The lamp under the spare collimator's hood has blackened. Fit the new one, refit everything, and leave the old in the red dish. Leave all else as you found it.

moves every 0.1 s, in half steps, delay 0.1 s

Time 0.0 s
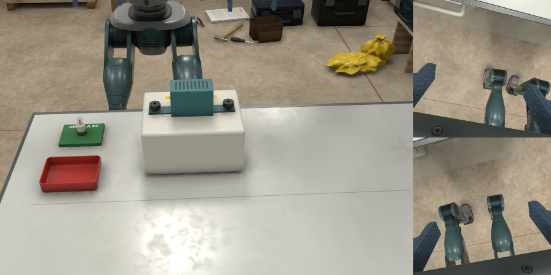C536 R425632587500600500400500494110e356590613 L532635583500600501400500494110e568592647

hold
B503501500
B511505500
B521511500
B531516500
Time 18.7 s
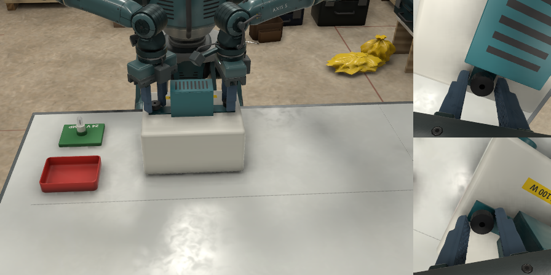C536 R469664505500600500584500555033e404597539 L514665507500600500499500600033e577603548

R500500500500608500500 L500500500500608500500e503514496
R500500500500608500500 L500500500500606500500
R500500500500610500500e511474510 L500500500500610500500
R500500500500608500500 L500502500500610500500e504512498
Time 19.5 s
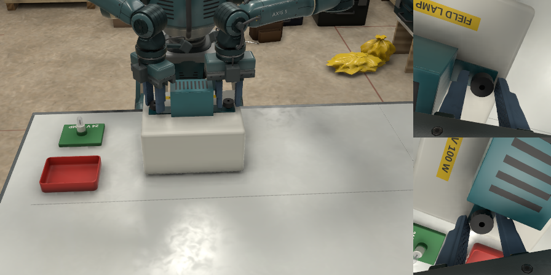C536 R469664505500600500548500412033e409587543 L514665507500600500600500494033e578609546

R500500500500610500500 L500500500500610500500e502508499
R500500500500594500486 L500500500500594500486
R500500500500516500500 L500500500500518500500
R498500501500434500500 L500500500500436500500e501492502
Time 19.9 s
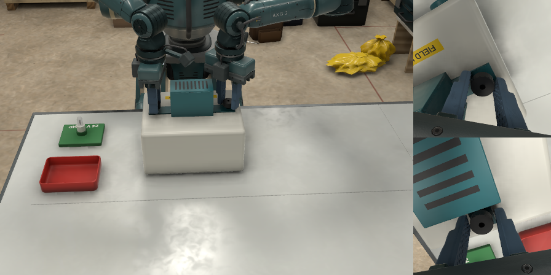C536 R469664505500600500497500400025e411584544 L514665507500600500582500443026e578611546

R500500500500398500500 L500500500500396500500
R500500500500390500500 L500500500501390502500e499486503
R500500500500390500492 L500500500501390502492
R500500500500392500500 L500500500500392500500
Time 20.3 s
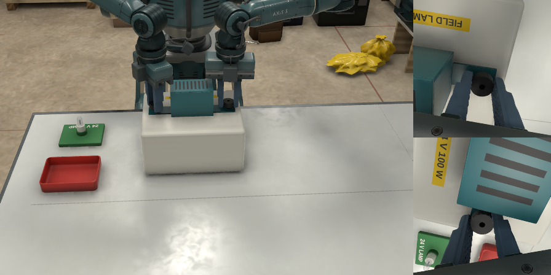C536 R469664505500600500569500428025e408589542 L514665507500600500598500520025e578608546

R500500500500392500500e490518494 L500500500501392502500e497484504
R500500500500392500500 L500500500501390502500
R500500500500392500500 L500500500501392502500
R500500500500392500500 L500500500501392502500e497486504
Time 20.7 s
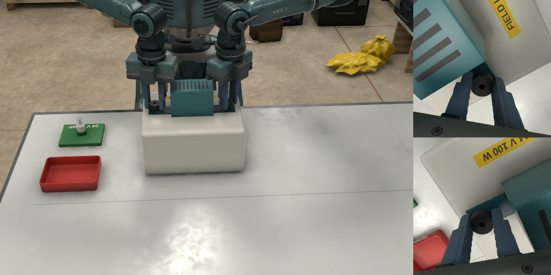C536 R469664505500600500600500502025e405594540 L514665507500600500552500585025e577605547

R500500500500392500500 L500500500500392500500
R500500500500392500500 L500500500500392500500
R500500500500390500500e496516495 L500500500500390500500e495482504
R500500500500392500500 L500500500501392502500
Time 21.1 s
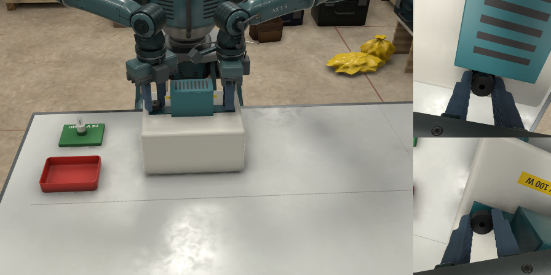C536 R469664505500600500566500575025e403598539 L514665507500600500473500596025e576602548

R500500500500392500500 L500500500501392502500e496480506
R500500500500392500500 L500500500500392500500
R500500500500390500500 L500500500500390500500
R500500500500390500500 L500500500501390502500e494482505
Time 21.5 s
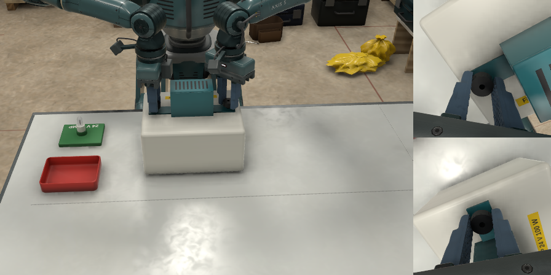C536 R469664505500600500490500600025e402603538 L514665507500600500411501545025e575598549

R500500500500392500500 L500500500501390502500
R501500502498392501500e499508498 L500500500501392502500e492478506
R501500502500392500500 L500500500501392502500
R501500502500390500500 L500500500500392500500
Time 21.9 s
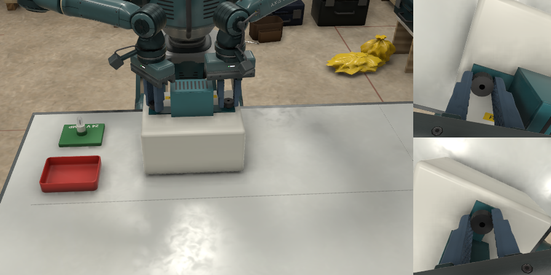C536 R469664505500600500420500560025e402606537 L514665507501600500406501465025e573593550

R501500502500392500500 L500500500498392501500e490478507
R501500502500390500500 L500500500499390503500
R501500502500392500500 L500500500500392500500e486476509
R501500502500390500500 L500500500500390500500
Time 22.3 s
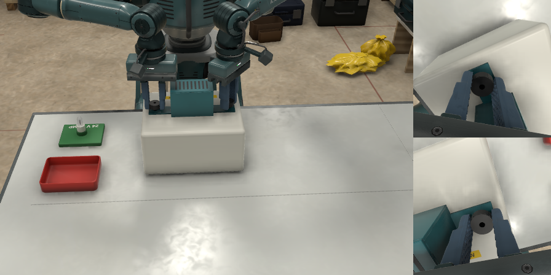C536 R469664505500600500402500482025e401609536 L514665507500600501462501407025e570589551

R501500502500392500500e499508498 L500500500498392501500e483474511
R501500502500400500500 L500500500500400500500
R501500502500438500500 L500500500500438500500
R501500502500476500500 L500500500498478501500
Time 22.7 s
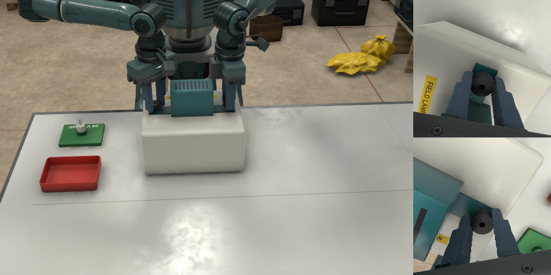C536 R469664505500600500434500425025e401611536 L514665507500600501529500404025e567584553

hold
L500500500500500500500
hold
R501500502502510499510 L500500500500508500510
R501500502502548499508 L500500500500546500508e505506497
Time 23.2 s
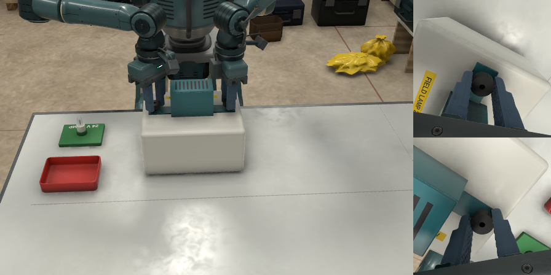C536 R469664505500600500436500423025e401611536 L514665507500600500529500404025e568584553

R500500500500588500500 L500500500500586500500
R500500500500604500500e502484504 L500500500500604500500
R500500500500610500500 L500500500500610500500
R500500500500610500500 L500500500499610498500e514520493
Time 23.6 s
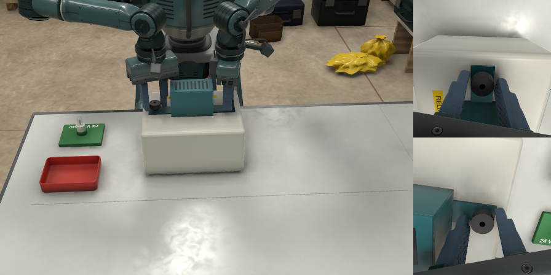C536 R469664505500600500402500478033e401608537 L514665507500600501466501406033e571590551

R500500500500608500500 L500500500499608498500
R500500500500608500500 L500500500500608500500e513520494
R500500500500608500500 L500502500500608500500
R500500500499608498500e503484505 L500500500500608500500e511520495
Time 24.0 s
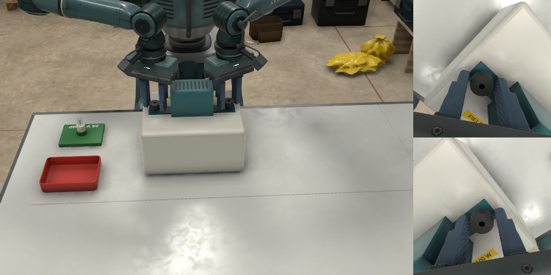C536 R469664505500600500418500557033e402606537 L514664507500600500408500461033e574594550

R499500498499608498500 L501500502500608500500
R500500500500608500500 L500500500499608498500e506518495
R500500500500610500500 L500500500499610498500
R500500500500608500500 L500500500500608500500e505516496
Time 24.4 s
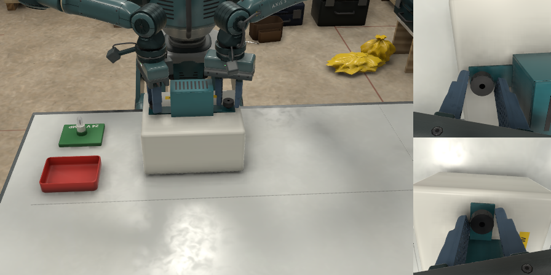C536 R469664505500600500486500599033e403602538 L514664507500600499409501542033e576599549

R500500500500608500500e505480506 L500500500500608500500
R500500500500608500500 L500500500499608498500
R500498500499608498500 L500500500499608498500
R500500500499610498500e505480506 L500500500500610500500e505514496
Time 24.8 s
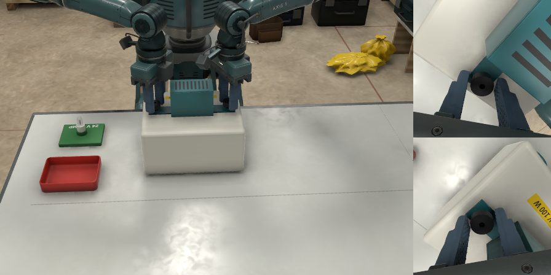C536 R469664505500600500563500577033e404598539 L514664507500600500469500595033e577603548

R500500500500608500500 L500500500500608500500
R500500500500608500500 L500500500499608498500
R500500500500608500500 L500502500499608498500e501510497
R500500500500606500500e512476507 L500500500500606500500
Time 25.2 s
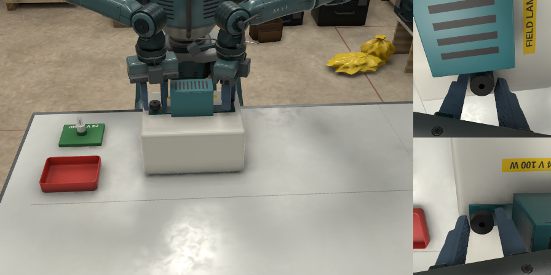C536 R469664505500600500600500506033e405594540 L514664507500600500549500587033e578605547

R500498500500610500500 L500500500500610500500
R500500500500610500500 L500500500500610500500
R500500500500608500500 L500500500500608500500e501512497
R500500500500608500500 L500500500499608498500
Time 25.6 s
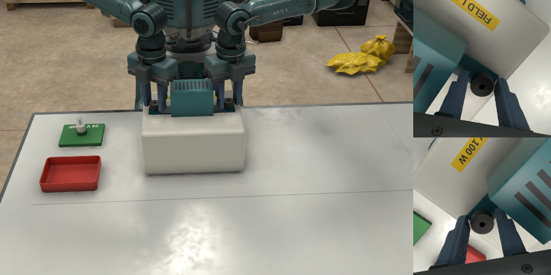C536 R469664505500600500572500431033e408589542 L514665507500600501597500524033e578609546

R500500500500608500500e517472512 L500500500497608499500
R500500500500608500500 L500500500500610500500
R500500500500594500486 L500500500500596500486e502506499
R500500500500518500500 L500500500500518500500
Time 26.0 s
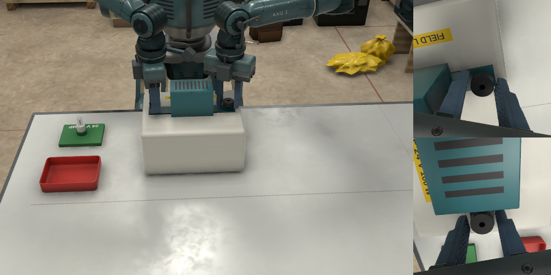C536 R469664505500600500500500400033e412584544 L514664507500600500584500446032e578611546

R500500500500436500500 L498500501500436500500
R500500500500398500500 L500500500500398500500e499488503
R500500500500392500500 L500500500501392502500
R500500500500392500492 L500500500501390502492
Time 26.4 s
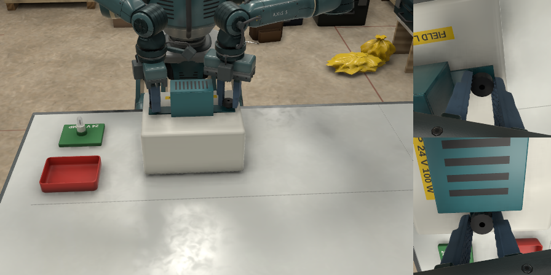C536 R469664505500600500544500410025e408588542 L514664507500600500599500488025e578609546

R500500500500392500500 L500500500500390500500e497484504
R500500500500392500500 L500500500501392502500
R500500500500390500500e490518494 L500500500501392502500
R500500500500392500500 L500500500500392500500
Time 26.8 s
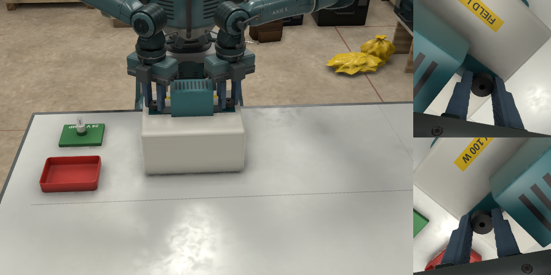C536 R469664505500600500596500471025e406593541 L514664507500600500576500565025e578606547

R500500500500392500500 L500500500500392500500e497484504
R500500500500392500500 L500500500501390502500
R500500500500392500500 L500500500501392502500e498482505
R500500500501392502500 L500500500500392500500
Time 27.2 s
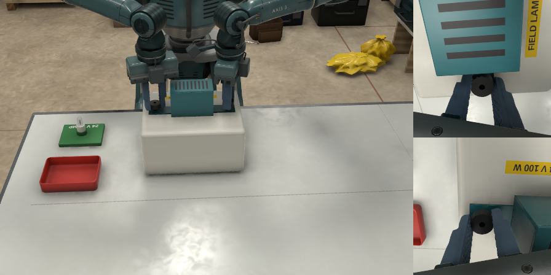C536 R469664505500600500586500550025e404598539 L514664507500600500504500600025e577603548

R500500500500390500500 L500500500500390500500
R500500500500390500500e496514497 L500500500500390500500e496482506
R500500500500392500500 L501500502500392500500
R500500500500392500500 L501500502500392500500
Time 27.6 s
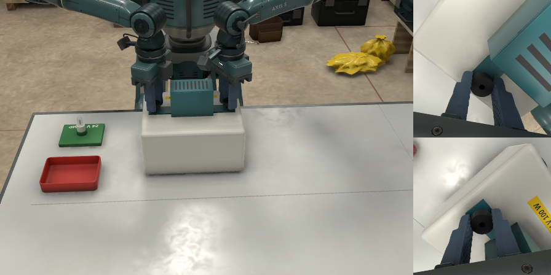C536 R469664505500600500521500598025e403602538 L514664507500600500429500570025e576599548

R500500500498392501500 L501500502500392500500e494478505
R500500500500390500500 L501500502500390500500
R500500500500392500500 L501500502500392500500
R500500500500392500500 L501500502500392500500e490478507
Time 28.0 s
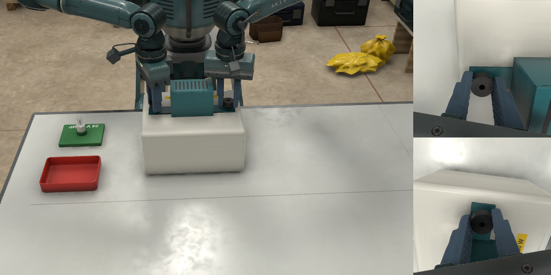C536 R469663505500600500443500582025e402605537 L514664507500600500400500495025e574595549

R501500502500390500500 L501500502500392500500
R501500502500392500500e499508498 L501500502500392500500e488476508
R501500502500392500500 L500500500501392502500
R501500502500392500500 L500500500500392500500e486476509
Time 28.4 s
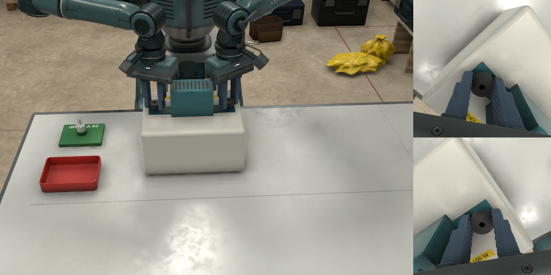C536 R469663505500600500401500514025e401608536 L514664507501600500435501424025e572590551

R501500502500390500500 L500500500498390501500
R501500502500390500500 L500500500498390501500
R501500502500400500500 L500500500500400500500e483474511
R501500502500438500500 L500500500500438500500
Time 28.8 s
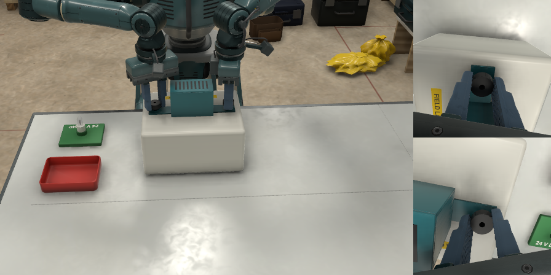C536 R469663505500600500422500437025e401611536 L514664507500600501512501401025e568585553

R501500502500476500500 L500500500498476501500
hold
hold
R501500502500546500510e499490503 L500500500500548500510
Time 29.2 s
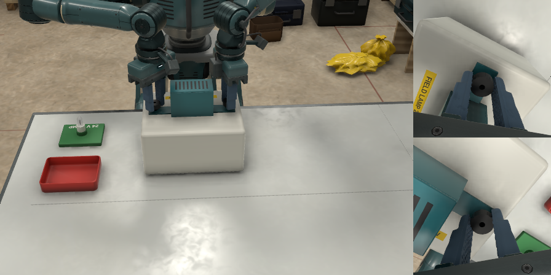C536 R469663505500600500436500423025e401611536 L514664507500600500531500405025e568584553

R501500502500592500508 L500500500500594500508
R500500500500610500500 L500500500500608500500
R499500498500610500500e500486504 L500500500499608498500e514522493
R500500500500610500500 L500500500498610501500
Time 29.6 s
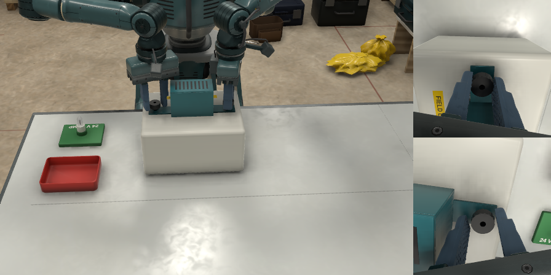C536 R469664505500600500402500478033e401609536 L514664507500600500466501406032e571590551

R500500500500608500500 L500500500500608500500e513520494
R500500500500608500500 L500500500500608500500
R500500500499610498500 L498500501499610498500
R500500500499610498500e503482505 L500502500499608498500e508518494
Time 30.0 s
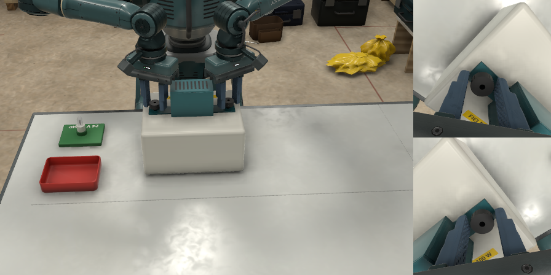C536 R469664505500600500418500557033e402606537 L514664507500600500408500462033e574595550

R499498498500610500500 L500500500500610500500
R500498500500608500500 L500498500500608500500e506518495
R500500500500608500500 L500500500499608498500
R500500500500608500500 L500500500499608498500e505516496
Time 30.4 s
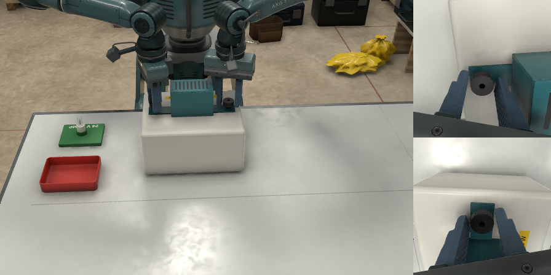C536 R469663505500600500487500599033e402602538 L514664507500600500409500542033e576599549

R500500500500610500500e507478505 L500502500500610500500
R500500500500610500500 L500500500500610500500
R500500500500610500500 L500500500499610498500e505516496
R500500500500608500500 L500500500499608498500
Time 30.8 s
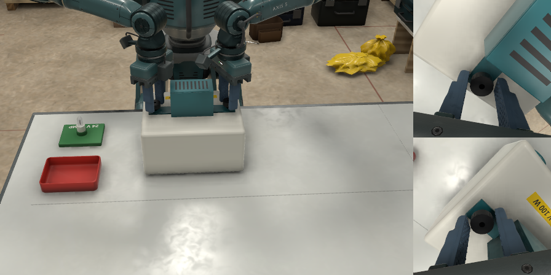C536 R469663505500600500564500577033e404598539 L514664507500600500470500595033e577603548

R500500500500610500500 L500500500500610500500e503514496
R500500500500610500500 L500500500500610500500
R500500500500608500500e509476509 L500500500499608498500
R500500500500608500500 L500500500499608498500e501510497
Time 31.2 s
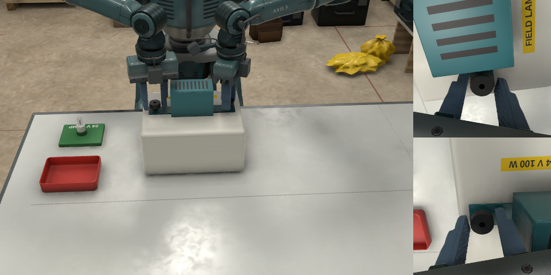C536 R469663505500600500600500504033e405594540 L514664507500600500550500587033e578606547

R500500500500610500500 L500500500500610500500
R500500500500610500500 L500500500500610500500
R500500500500594500486 L500502500500594500486e502506499
R500500500500518500500 L500500500500518500500
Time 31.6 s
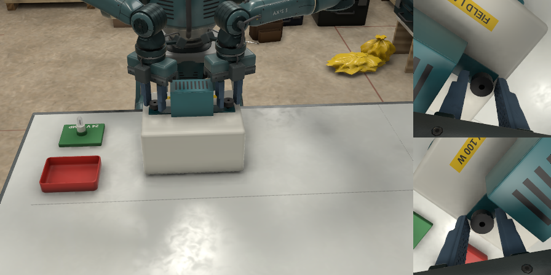C536 R469664505500600501571500430032e408589542 L514664507500600500597500523032e578608546

R500500500500436500500 L500500500500438500500
R500500500500398500500 L500500500500400500500
R500500500500394500500 L500500500500392500500e497484504
R500500500500394500492 L500500500500392500492
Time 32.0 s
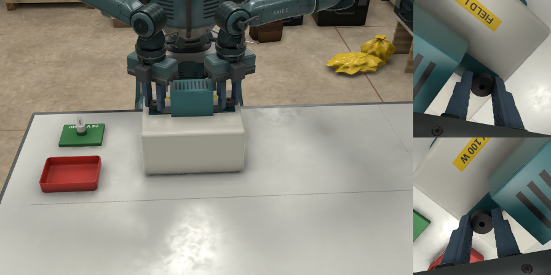C536 R469663505500600500595500468025e406594540 L514664507500600500578500563025e578606547

R500500500500392500500e493516495 L500500500500394500500
R500500500500392500500 L500500500501392502500
R500500500500392500500 L500500500501392502500e497486504
R500500500500392500500 L500500500500392500500
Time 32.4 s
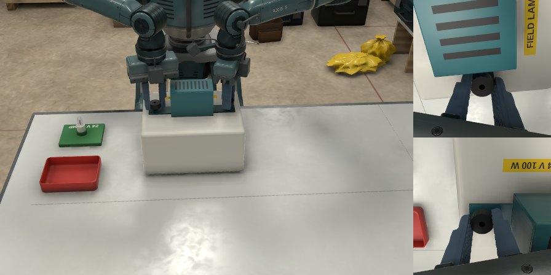C536 R469663505500600500588500547025e404598539 L514664507500600500508500600025e577604547

R500500500500392500500 L500500500500392500500e494478505
R500500500500392500500 L500500500501392502500
R500500500500392500500 L500500500501392502500
R500500500500394500500e496510497 L500500500501392502500e495482504
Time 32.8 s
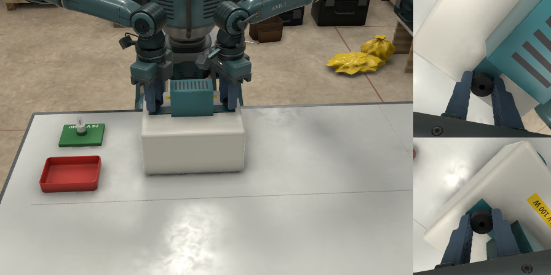C536 R469663505500600500527500596025e403602538 L514664507500600500433500574025e576600548

R500500500500392500500 L501500502501392502500
R500500500500392500500 L501500502501392502500
R500500500500392500500 L501500502501392502500e492480506
R500500500500394500500 L500500500501394502500
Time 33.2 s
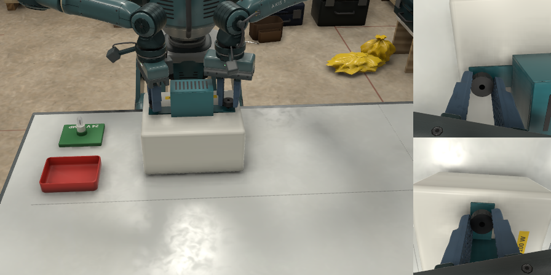C536 R469663505500600500448500585025e402605537 L514664507501600500400501502025e574595549

R501500502500400500500 L500498500501400502500
R500498500500438500500 L500496500500438500500
R500494500500478500500 L500494500500478500500
hold
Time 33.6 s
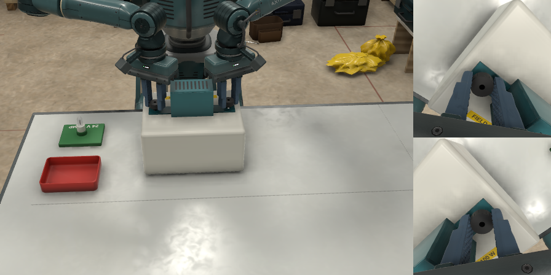C536 R469663505500600500409500542025e401607537 L514664507500600500416500446025e573593550

hold
hold
R500486504500496500500 L500486504500504500500e499488507
R499474512500490500500e496484506 L499474512500510500500
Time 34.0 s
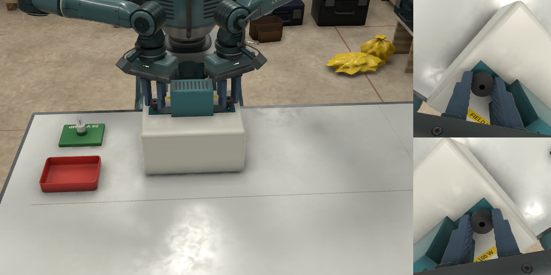C536 R469662505500600500409500542025e401607537 L514663507500600500415500447025e573592551

R499480521500482500500e493484508 L498480523500520500500
R499494530500472500500 L499494530500528500500
R499500534500468500500 L498500532500532500500
R499498534500468500500 L497500535500532500500
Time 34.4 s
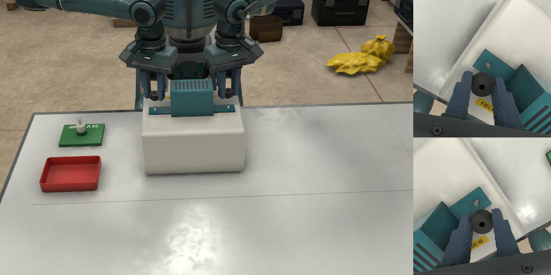C536 R469659510500600500404500526025e399605538 L514660512500600500408500461025e576591553

R499500534500468500500 L499500534500532500500
R500504531500470500500 L499504530500530500500
R498516523500476500500 L498516523502522499500
R499530516503486501500 L499530516502514499500
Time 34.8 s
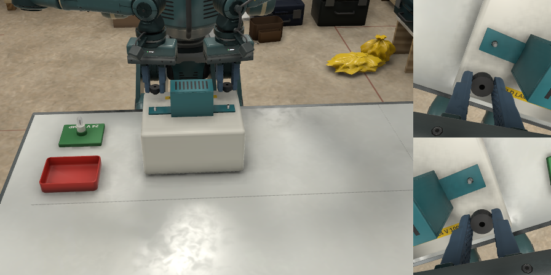C536 R468660517500600499400500503025e397606539 L513660519500600500401500484025e579592554

R499532507503494501500 L500532509500508500500
R501524502500498500500 L501524502
L500512500
R500504500 L500504500
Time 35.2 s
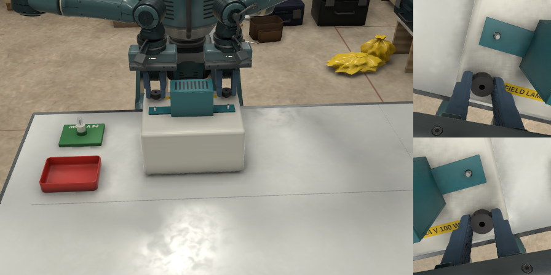C536 R468665519500600500400500499025e396608539 L513666521500600500401500489025e579594553

hold
hold
R500502500500500500510 L500502500500500500510
hold
hold
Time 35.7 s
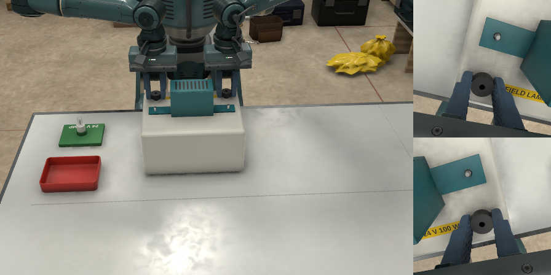C536 R468666519500600500400500499033e396609539 L513666521500600500401500489034e579594553

hold
R500488500 L500488500e498488505
R499466498500498500500 L500464500500502500500
R484448499 L498442501500504500511
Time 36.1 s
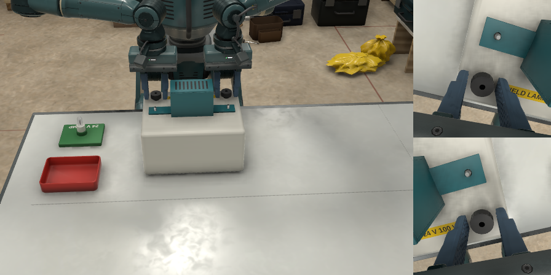C536 R468664519500600500400500498035e396607539 L513665521500600500401500489035e579592554

R454442498500498500500 L498430501
R429448495500496500505e445482538 L494434496500504500526
R412460493 L483444488500504500500
R411472496500498500510 L465464475500504500522
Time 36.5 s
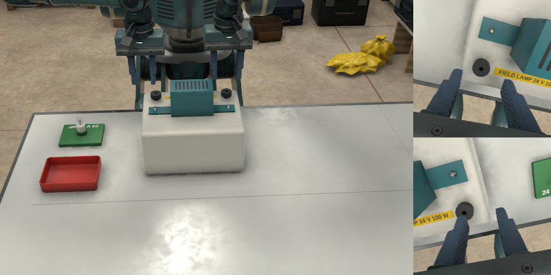C536 R457652518500600500400500496040e386604546 L512650520500600500400500492058e577588555

R415476494 L445484460e439492474
R429480495501498502507 L434496454500502500520e424500468
R449486496 L431500453500502500500e423508469
R472492498 L442502459500502500526e434510474
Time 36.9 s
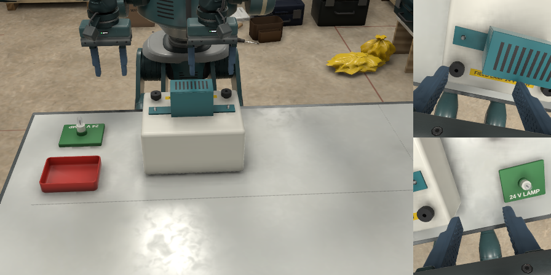C536 R440647517501600500400501495053e376606554 L500647512500600500400500494089e562588549

L459502471e452508483
R498500501 L476500483
hold
hold
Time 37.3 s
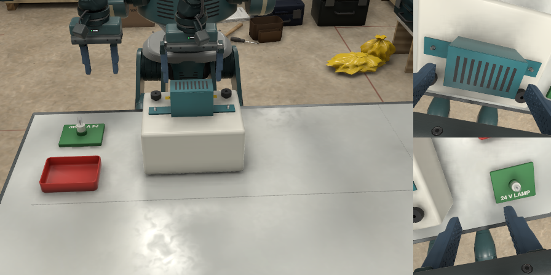C536 R437647517500600500400500495053e375606555 L492647506500600500400500494110e555589547

hold
L500518500
L499536498
L502544499
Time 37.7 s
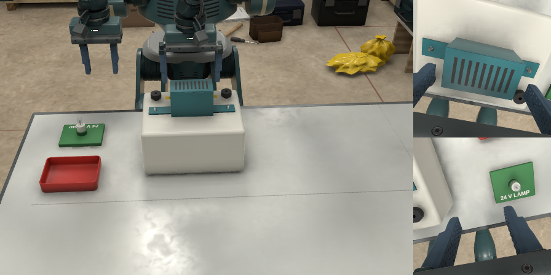C536 R437647517500600500400500495053e375606555 L492650506500600500400500495110e555591546

L502542499
L502534499
L500524500
L500512500
